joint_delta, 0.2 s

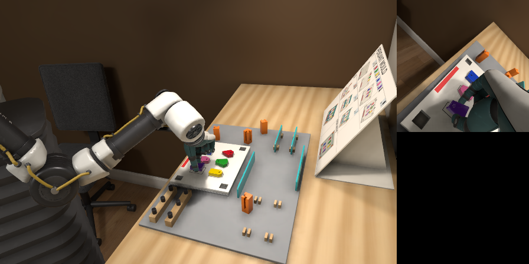R joints 18 8 96 36 -88 -45, 495 -192 50, 0 0 -100, 63 78 0, 10, tips 15 28 124, 15 61 126, 6 45 63, -10 42 56, -22 42 51. Torso joints 440. Base. Camera 222 -856 559, 35 80 -49, 89 -45 -10

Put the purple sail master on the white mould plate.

R500502491506504489490t501513497i502487496m500500500r500500501l500500500 B500500500
